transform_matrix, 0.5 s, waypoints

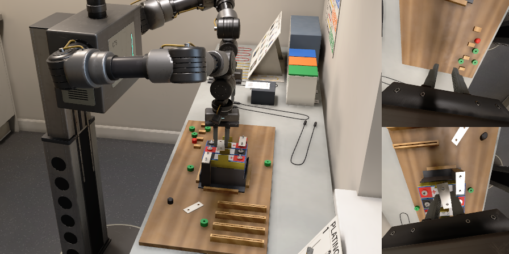R 493 -55 178, -1 0 -100, -97 -25 1, 24. L 439 284 185, 0 0 -100, -99 -11 0, 33. Base. Camera 798 -1446 1009, -25 84 -48, 96 28 -1
right matrix: 0.246 -0.969 -0.010 0.493 -0.969 -0.246 0.000 -0.055 -0.002 0.010 -1.000 0.178; gripper: 0.024
left matrix: 0.105 -0.994 0.002 0.439 -0.994 -0.105 0.003 0.284 -0.003 -0.002 -1.000 0.185; gripper: 0.033
base: 0.000 0.000 0.000

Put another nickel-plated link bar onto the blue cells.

right matrix: 0.109 -0.994 0.006 0.555 -0.994 -0.109 0.006 -0.019 -0.005 -0.007 -1.000 0.155; gripper: 0.000
